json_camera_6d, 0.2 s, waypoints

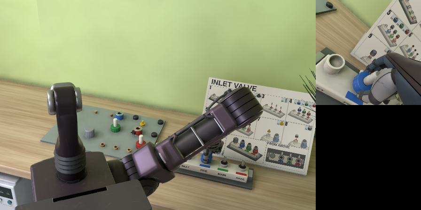R 180 189 1301, -6 85 52, 37 -47 80, 32, tips 12 16 104, 20 61 106, 6 61 105, -8 34 49, -18 33 45. Base. Camera 877, 5 -86 -51
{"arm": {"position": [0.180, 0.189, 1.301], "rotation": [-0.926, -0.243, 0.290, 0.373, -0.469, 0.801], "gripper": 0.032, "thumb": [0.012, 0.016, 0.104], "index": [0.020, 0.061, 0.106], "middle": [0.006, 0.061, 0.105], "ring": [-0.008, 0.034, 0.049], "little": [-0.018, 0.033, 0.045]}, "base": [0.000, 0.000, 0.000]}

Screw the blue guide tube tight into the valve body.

{"arm": {"position": [0.179, 0.188, 1.302], "rotation": [-0.633, -0.436, 0.640, 0.772, -0.298, 0.561], "gripper": 0.017, "thumb": [0.016, 0.040, 0.098], "index": [0.019, 0.049, 0.103], "middle": [0.005, 0.051, 0.102], "ring": [-0.008, 0.034, 0.048], "little": [-0.018, 0.034, 0.044]}, "base": [0.000, 0.000, 0.001]}
